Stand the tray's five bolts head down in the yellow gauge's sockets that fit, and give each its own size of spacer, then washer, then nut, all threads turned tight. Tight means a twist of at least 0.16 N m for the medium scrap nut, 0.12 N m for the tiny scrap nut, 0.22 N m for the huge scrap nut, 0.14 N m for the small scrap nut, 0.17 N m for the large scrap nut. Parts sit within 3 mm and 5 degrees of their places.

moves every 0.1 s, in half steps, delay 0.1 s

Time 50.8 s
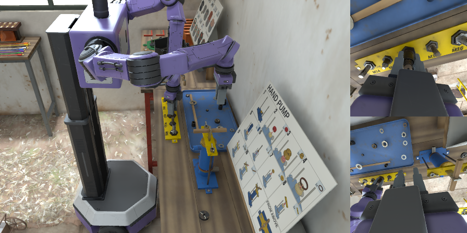C538 R547667491500600500508500400024e481604440 L502724547500600500457500410026e500601596

L500502500500500500510
hold
hold
hold
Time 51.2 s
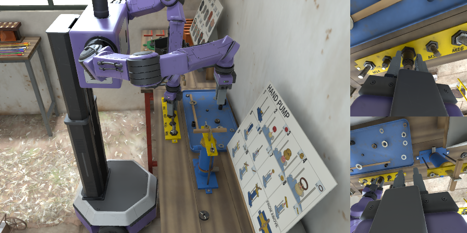C538 R548668491500600500508500400024e481605440 L502724547500600500457500410036e500601596

L500496500
L499476502
L502450501
L516420506
L539404512e490452565
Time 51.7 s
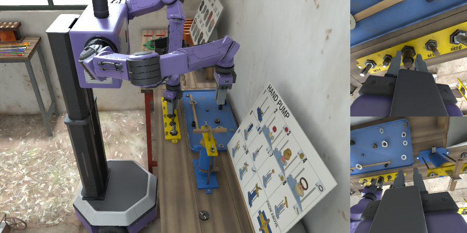C538 R548668491500600500508500400024e481605440 L502721547500600500457500410036e500599597

L584418524500500497500e499476578
L626450536498500496496e512508578
L657486547498500493500e521538568
L669512551496498492500e527558555
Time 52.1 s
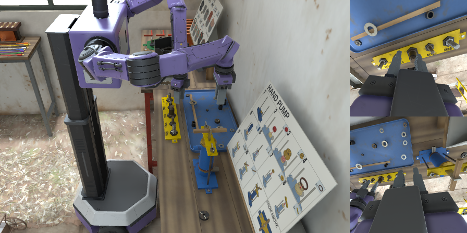C538 R547667491500600500508500400024e481605440 L513707549502600499457500410032e499594608

L670532553496498492500e529574540
L668542553496500492500e529586525
L659550551496500492500e527594512
L647556546498500490500e523598498
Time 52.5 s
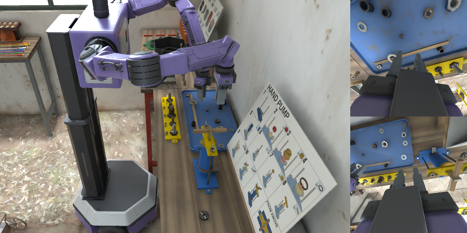C538 R548668491500600500508500400024e481604440 L542711557505600497458499409032e504605616

L617554539
L582548527
L545532515
hold
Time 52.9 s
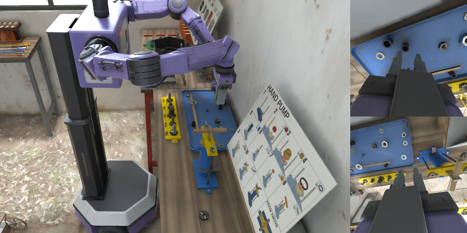C538 R548668491500600500508500400024e481604440 L561719563508600496458500409032e507620615

hold
hold
hold
L504512498500500497500
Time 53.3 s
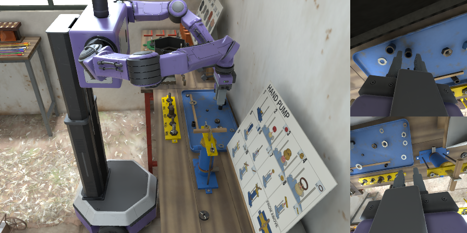C538 R547668491500600500508500400024e481604440 L565722564509600496458500409032e507622614

L506524500
L504532498
L503532500
L500528500
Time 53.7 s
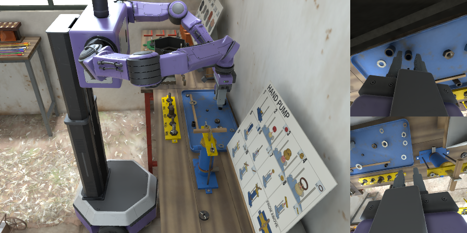C538 R547668491500600500508500400024e481604440 L566725564510599496458500409032e507624613

L500520500
hold
L500504500498500499468
hold
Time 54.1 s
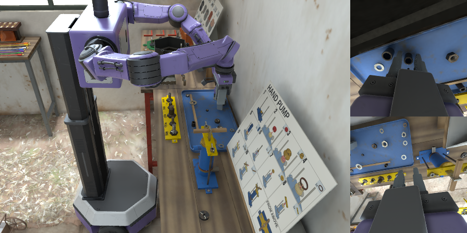C538 R548668491500600500508500400024e481604440 L566729564510599496458500409032e507627612

L500500500
hold
hold
hold
L490486502
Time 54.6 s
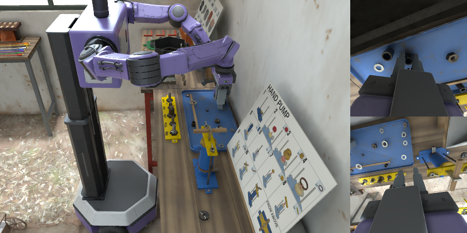C538 R547668491500600500508500400024e481604440 L566729564510599495458500409020e507627613

L475472505
L443458512e496434539
L409454520e489414551
L377454527e480398551
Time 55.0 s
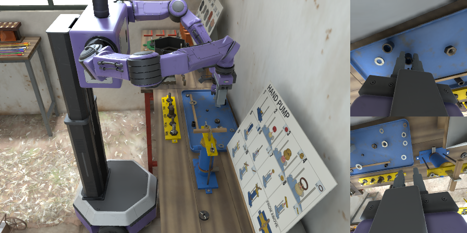C538 R548668491500600500508500400024e481604440 L561724565511599495458500409020e507622615

L359456533e471392546
L348460534e466394534
L344464536e461400522
L342468534e458404509
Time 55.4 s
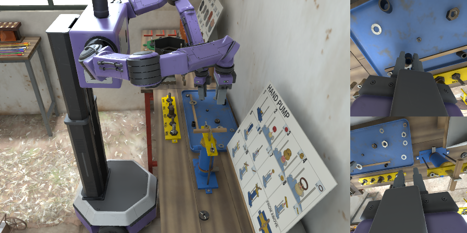C538 R547668491500600500508500400024e481604440 L538717570512599495458500409020e503604623

L344472536502500501500e456412499
L350478535e458422491
L359484533e463438485
L387494525
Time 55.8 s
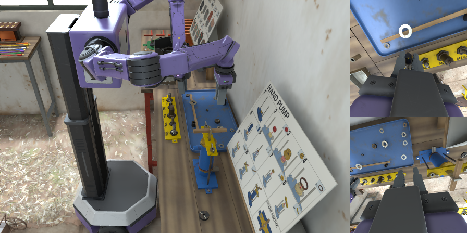C538 R547668491500600500508500400024e481604440 L513712576512599495458501409020e496589624

L419504518
L453508510
hold
hold
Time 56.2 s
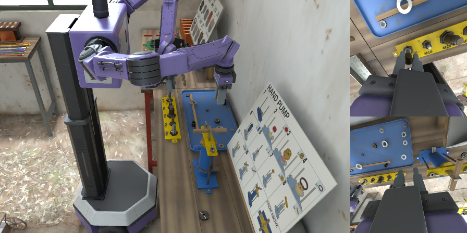C538 R547668491500600500508500400024e481604440 L500713579511599495458501409020e493584621

hold
hold
L499506502499500502504
L499512502
L499518502
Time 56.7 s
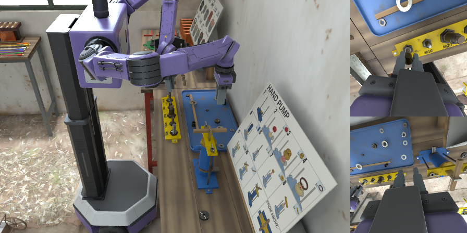C538 R547668491500600500508500400024e481604440 L500713579511599495458500409020e493584621

L500520500
L500530500
L500538500
L499546502
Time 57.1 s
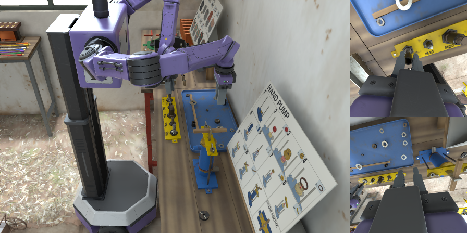C538 R548668491500600500508500400024e481604440 L500716580510599495458500409020e496587621

L500546500500500500500
L500538500
L500526500
hold
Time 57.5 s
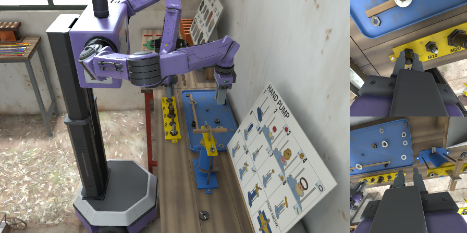C538 R548668491500600500508500400024e481604440 L500724580510599495458500409020e500595620

hold
hold
hold
L500502500500500500514
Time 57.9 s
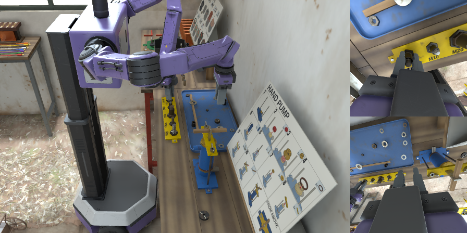C538 R547668491500600500508500400024e481604440 L500725580510599495458500409020e501596620

hold
hold
hold
L500496500
L500476500
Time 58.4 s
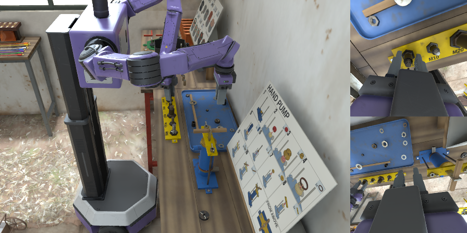C538 R547668491500600500508500400024e481604440 L500726580510599495458500409034e501597620

L506454500
L531432497500494500500
L564426496500486497500e459434502
L610442494498476496500e476466513
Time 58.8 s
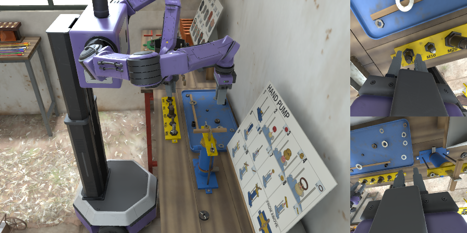C538 R548668491500600500508500400024e481604440 L501720580510599495458500409034e497590620

L647466491497468495500e501508524
L670490492497464495500e523540519
L677504493498462493500e535560508
L677514493498462493500e541574495
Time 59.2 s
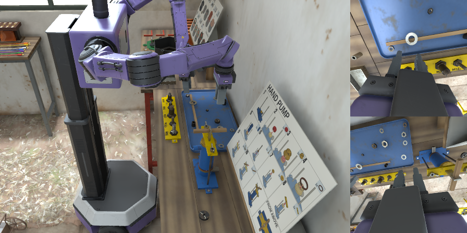C538 R547667491500600500508500400024e481605440 L526712578514599496476500403034e496588623

L675520491499462492500e541582482
L668526490499464492500e540592471
L657530491499466492500e537596463
L624534495500472494500
